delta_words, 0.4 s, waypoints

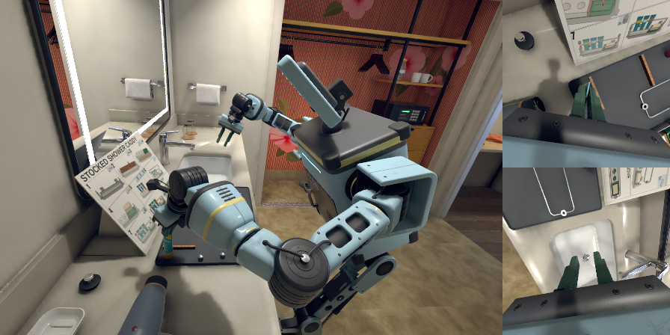R -110 357 1060, -40 91 -6, -91 -41 -9, 28. L -203 460 533, -37 91 21, 49 0 87, 6. Base. Camera 567, 3 41 91, 100 -8 0

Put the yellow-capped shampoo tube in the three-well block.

L right 1 up 22 tipaway 0 close 6 B500500500
